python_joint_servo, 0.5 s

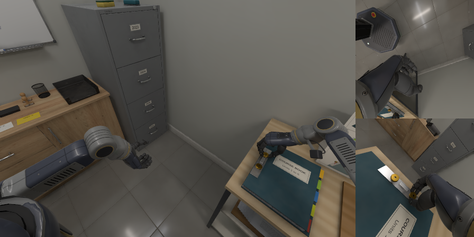R joints 52 69 -72 57 98 -80 -73, 561 -308 46, 0 0 -100, 33 94 0, 16, tips 16 31 124, 24 63 125, 6 63 125, -10 40 58, -21 41 53. L joints 77 66 -92 124 61 -75 -154, 446 217 102, 83 -34 -43, 43 -9 90, 47, tips 15 -16 124, 21 -78 125, 4 -78 125, -13 -78 122, -28 -80 109. Torso joints 527. Base. Camera 116 15 595, 73 14 -66, 19 -98 0
right.servo_j([0.909, 1.199, -1.256, 0.988, 1.703, -1.394, -1.270])
right.gripper.move(0.016)
right.move_thumb(0.016, 0.031, 0.124)
right.move_index(0.024, 0.063, 0.125)
right.move_middle(0.006, 0.063, 0.125)
right.move_ring(-0.010, 0.040, 0.058)
right.move_little(-0.021, 0.041, 0.053)
left.servo_j([1.352, 1.155, -1.599, 2.167, 1.066, -1.314, -2.693])
left.gripper.move(0.047)
left.move_thumb(0.015, -0.016, 0.124)
left.move_index(0.021, -0.078, 0.125)
left.move_middle(0.004, -0.078, 0.125)
left.move_ring(-0.013, -0.078, 0.122)
left.move_little(-0.028, -0.080, 0.109)
torso.move(0.527)
base.move(0.000, 0.000, 0.000)

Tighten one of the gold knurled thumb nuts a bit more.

right.servo_j([1.114, 1.085, -1.357, 1.449, 1.163, -1.067, -0.176])
right.gripper.move(0.001)
right.move_thumb(0.019, 0.058, 0.113)
right.move_index(0.022, 0.050, 0.121)
right.move_middle(0.006, 0.049, 0.118)
right.move_ring(-0.011, 0.042, 0.056)
right.move_little(-0.022, 0.042, 0.050)
left.servo_j([1.350, 1.154, -1.601, 2.164, 1.064, -1.312, -2.693])
left.move_middle(0.004, -0.077, 0.126)
left.move_little(-0.028, -0.081, 0.109)
